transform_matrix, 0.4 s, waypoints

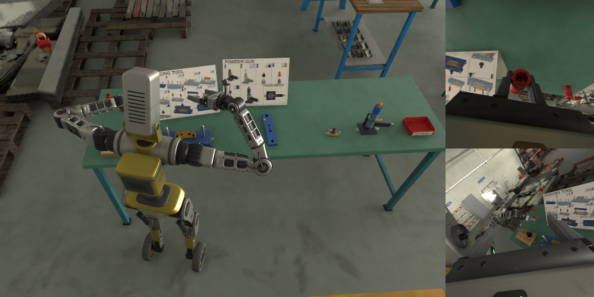R 289 -182 501, 37 91 -20, 83 -42 -36, 110. L 450 280 126, 50 -1 -87, -5 100 -4, 31. Base. Camera -762 -533 1518, 60 14 -79, 22 -98 -1
right matrix: 0.415 0.832 0.369 0.289 0.034 -0.419 0.907 -0.182 0.909 -0.364 -0.203 0.501; gripper: 0.110
left matrix: -0.865 -0.051 0.500 0.450 -0.063 0.998 -0.009 0.280 -0.498 -0.039 -0.866 0.126; gripper: 0.031
base: 0.000 0.000 0.000

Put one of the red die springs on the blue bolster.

left matrix: -0.869 -0.359 0.341 0.432 -0.423 0.896 -0.134 0.236 -0.257 -0.261 -0.931 0.149; gripper: 0.021
